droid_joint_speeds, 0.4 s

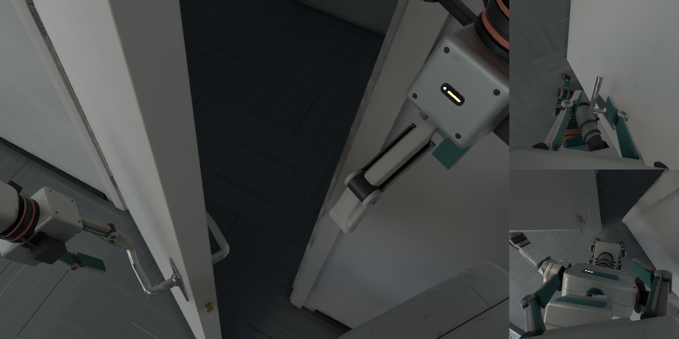R joints 170 5 -107 54 -74 150 164, 323 -7 1434, -5 21 -98, 32 -92 -21, 144. L joints 85 62 -46 103 -116 137 11, 487 332 1072, -6 -45 -89, 24 -87 42, 55. Torso joints 224. Camera 163 199 1824, 48 -17 -86, -28 -96 4

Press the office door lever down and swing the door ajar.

[0.00, 0.00, 0.00, 0.00, 0.00, 0.00, 0.00, 0.00, 0.24, 0.05, -0.12, -0.11, -0.04, 0.21, -0.20, 0.62, 0.000]
